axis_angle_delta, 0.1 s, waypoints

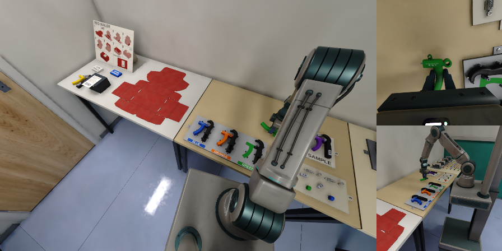R 539 -170 869, 0 -1 -100, -96 27 -1, 21. Base. Camera -8 170 1564, 53 16 -84, 29 -96 0

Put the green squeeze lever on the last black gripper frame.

position: -2.8 2.3 3.0; rotation: 0.03 0.01 1.00 17.5; gripper: 0.0
base: 0.0 0.0 0.0
